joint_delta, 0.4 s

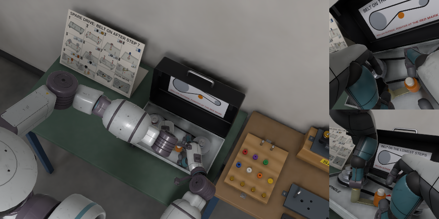R joints 5 19 11 103 71 -55 -30, 611 -272 883, 29 54 -79, 85 23 47, 23, tips 24 28 133, 25 89 134, 9 54 92. L joints 78 3 -100 88 39 -98 120, 610 -194 896, -1 0 -100, -87 -50 1, 30, tips 25 -23 133, 25 -92 135, 9 -55 93. Torso joints 566. Base. Camera -101 -485 2537, 45 20 -87, 48 -88 5

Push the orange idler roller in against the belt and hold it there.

R529485476451490519478503t500497500i500502501m500500501 L494504497528494483518499t499499501i499500500m500500500 B500501500
